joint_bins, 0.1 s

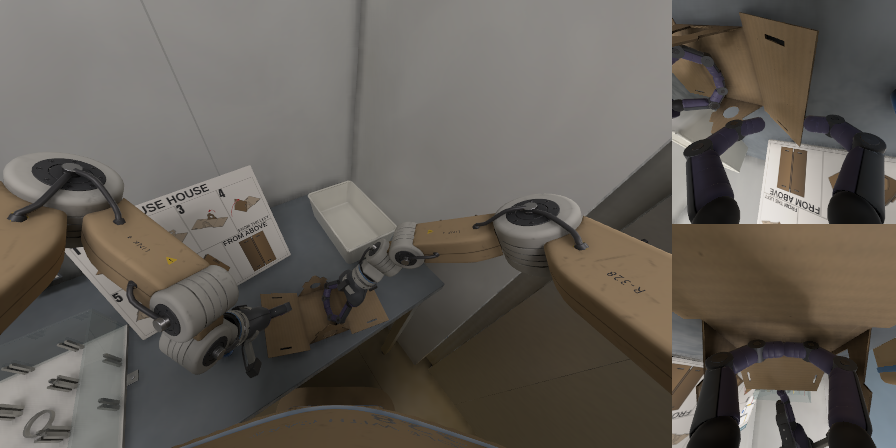R joints 77 7 -123 72 -21 22 -36, 344 28 1, -21 61 -77, -94 -33 -1, 0, tips 0 -6 127, 0 5 128. L joints 89 14 -127 135 -66 -57 139, 306 152 62, 46 -18 -87, -30 89 -34, 41, tips 0 29 129, 0 -28 130. Torso joints 537. Base. Camera 97 1 607, 69 -1 -73, -1 -100 0

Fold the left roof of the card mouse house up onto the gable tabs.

128 128 128 128 128 128 128 0 128 128 128 128 128 128 130 130 132 131 131 126 127 68 128 128 128 128 128 128 128 128 128 128
